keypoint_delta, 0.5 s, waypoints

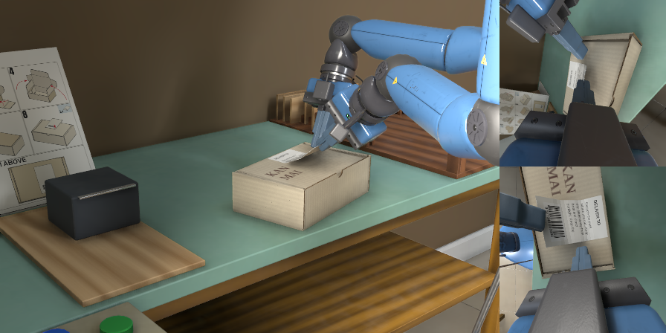R 136 375 1272, -26 90 -36, -80 0 59, 0. L 140 346 1184, -42 64 64, 54 75 -40, 0. Base. Camera 466, 0 32 95, 100 0 0

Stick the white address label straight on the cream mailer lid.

R499504500505501497498501503 L491477507500500499500501499 B500500500
